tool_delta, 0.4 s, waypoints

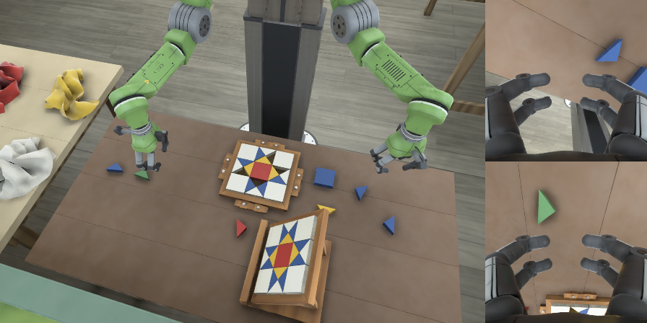R -304 850 566, 1 100 0, 18 0 98, 39, tips 19 -27 131, 18 28 131, -18 28 131, -18 -28 131. L 395 835 510, 0 100 0, -99 0 -12, 39, tips 18 27 131, 18 -28 131, -18 -28 130, -18 28 131. Base. Camera 914, -4 84 54, 100 4 0

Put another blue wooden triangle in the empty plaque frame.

R649473514500501492501t500500500i500500500m500500500r500500500 L500501500500500500501t500500500i500500500m500500500r500500500 B500500500
